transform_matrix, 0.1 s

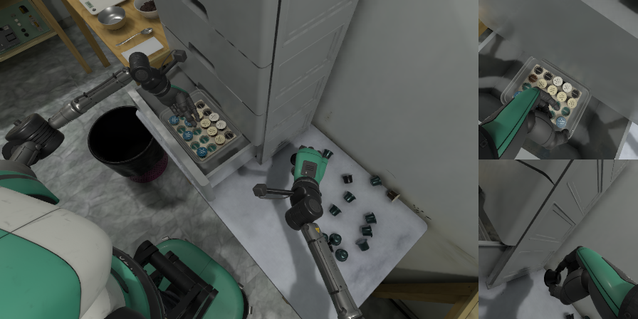R 583 -137 175, 43 19 -88, 83 29 47, 12, tips 15 27 124, 15 64 125, 7 45 62, -10 43 55, -22 42 50. L 515 196 167, -19 -74 -65, -62 -42 67, 27, tips 15 -18 124, 15 -75 125, 7 -43 74, -10 -40 66, -22 -38 59. Base. Camera 235 -205 850, 33 28 -90, 60 -80 -3
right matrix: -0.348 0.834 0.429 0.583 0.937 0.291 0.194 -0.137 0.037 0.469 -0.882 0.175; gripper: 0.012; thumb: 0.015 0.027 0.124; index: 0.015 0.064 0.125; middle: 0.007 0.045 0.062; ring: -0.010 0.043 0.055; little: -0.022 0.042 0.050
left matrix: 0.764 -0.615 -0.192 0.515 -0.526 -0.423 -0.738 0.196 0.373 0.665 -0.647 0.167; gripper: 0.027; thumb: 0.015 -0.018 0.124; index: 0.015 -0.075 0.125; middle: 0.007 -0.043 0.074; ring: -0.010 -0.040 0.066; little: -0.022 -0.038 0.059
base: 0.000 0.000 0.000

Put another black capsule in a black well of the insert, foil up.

right matrix: -0.327 0.819 0.472 0.560 0.937 0.217 0.272 -0.103 0.120 0.532 -0.838 0.193; gripper: 0.000; thumb: 0.017 0.039 0.121; index: 0.016 0.054 0.122; ring: -0.010 0.044 0.055
left matrix: 0.812 -0.544 -0.212 0.506 -0.450 -0.351 -0.821 0.189 0.372 0.762 -0.530 0.184; gripper: 0.031; thumb: 0.015 -0.015 0.124; index: 0.015 -0.079 0.125; little: -0.021 -0.038 0.059
